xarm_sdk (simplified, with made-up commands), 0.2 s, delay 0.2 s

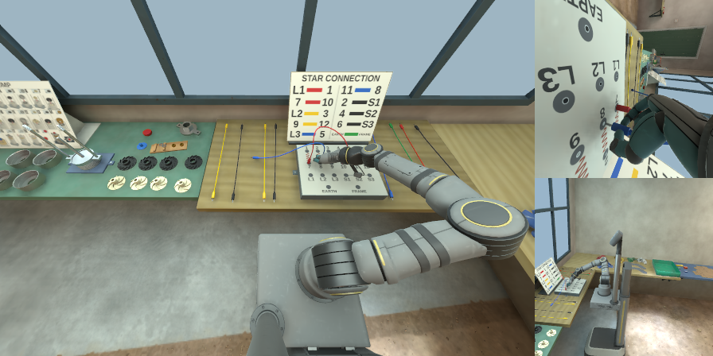R 496 -70 66, 69 8 -72, -12 99 0, 3, tips 15 27 91, 16 46 92, 5 38 52. Base. Head 0 57. Camera 9 158 664, 54 0 -84, 0 -100 0
arm.set_servo_cartesian([496.0, -69.9, 66.1, -179.8, 44.0, -173.0])
arm.set_gripper_position(30)
arm.move_thumb(15.5, 26.9, 90.8)
arm.move_index(15.5, 46.4, 91.6)
arm.move_middle(5.4, 38.3, 52.2)
base.move(0.0, 0.0, 0.0)
head.move(-0.1, 57.3)

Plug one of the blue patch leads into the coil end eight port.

arm.set_servo_cartesian([494.0, -70.4, 60.2, -179.8, 44.0, -173.0])
arm.set_gripper_position(4)
arm.move_thumb(16.5, 32.6, 89.0)
arm.move_index(16.5, 40.3, 87.6)
arm.move_middle(5.4, 38.3, 52.5)
head.move(-0.2, 57.2)
